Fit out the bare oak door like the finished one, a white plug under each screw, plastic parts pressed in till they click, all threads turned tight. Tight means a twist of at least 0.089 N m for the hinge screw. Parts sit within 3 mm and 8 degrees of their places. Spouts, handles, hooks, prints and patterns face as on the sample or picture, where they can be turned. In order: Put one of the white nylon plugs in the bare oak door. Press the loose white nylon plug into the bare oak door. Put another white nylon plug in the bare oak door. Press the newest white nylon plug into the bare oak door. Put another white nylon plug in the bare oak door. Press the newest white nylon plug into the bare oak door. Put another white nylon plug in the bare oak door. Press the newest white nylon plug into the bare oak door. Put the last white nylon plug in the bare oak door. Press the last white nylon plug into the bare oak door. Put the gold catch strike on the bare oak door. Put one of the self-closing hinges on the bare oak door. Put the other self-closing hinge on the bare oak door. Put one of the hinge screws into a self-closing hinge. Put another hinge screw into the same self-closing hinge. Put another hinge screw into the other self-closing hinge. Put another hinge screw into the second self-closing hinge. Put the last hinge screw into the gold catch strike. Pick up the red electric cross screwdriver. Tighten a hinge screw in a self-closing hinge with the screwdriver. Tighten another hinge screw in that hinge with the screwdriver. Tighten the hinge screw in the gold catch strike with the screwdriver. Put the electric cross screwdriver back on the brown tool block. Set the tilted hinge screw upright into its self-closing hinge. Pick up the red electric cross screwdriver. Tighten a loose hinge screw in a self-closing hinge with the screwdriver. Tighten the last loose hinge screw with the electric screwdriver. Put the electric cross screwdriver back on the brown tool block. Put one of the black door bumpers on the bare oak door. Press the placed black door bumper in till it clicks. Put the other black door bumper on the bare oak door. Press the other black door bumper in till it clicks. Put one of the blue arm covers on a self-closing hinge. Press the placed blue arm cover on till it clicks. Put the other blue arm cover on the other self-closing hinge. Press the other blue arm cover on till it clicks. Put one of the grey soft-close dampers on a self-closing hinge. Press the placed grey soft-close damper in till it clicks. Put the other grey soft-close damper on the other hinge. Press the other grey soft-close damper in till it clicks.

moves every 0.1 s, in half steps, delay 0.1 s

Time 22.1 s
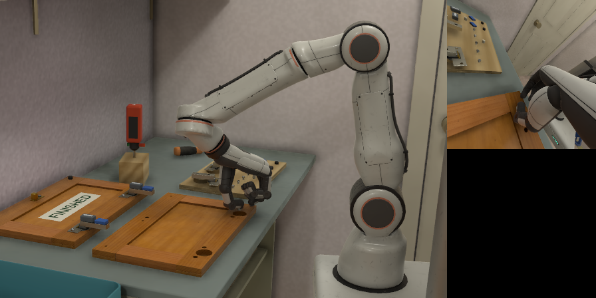C516 R518646629509600505590490542002t524550653i525585657m509561605r486557594l469555584e574538590

R504524500
R504528500t501496504
R504526500t501496505
R504532500t501498502i500499500
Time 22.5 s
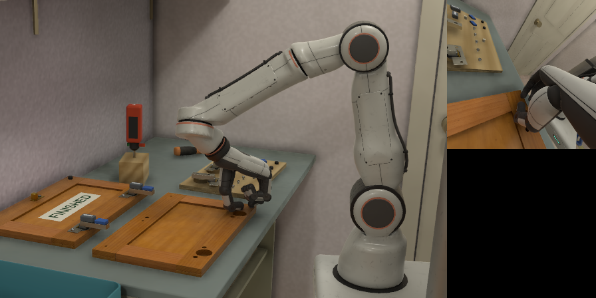C516 R518647629508600505590491542002t524550652i525585656m509561605r486557594l469555584e573538590

Rt501499502i500498500m500500496r500500497l501501497
Rr500500496l501501496
Rm500500495r500500496
Rm500500496r500501496l500501497
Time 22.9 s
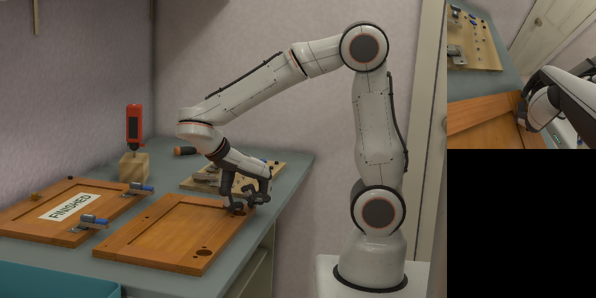C516 R517648629507600505590491542001t524551650i526585654m509562602r486557591l470556582e573538590

R506526501
R504510502
R504494502
R504484500m500501499r500501499l501500499
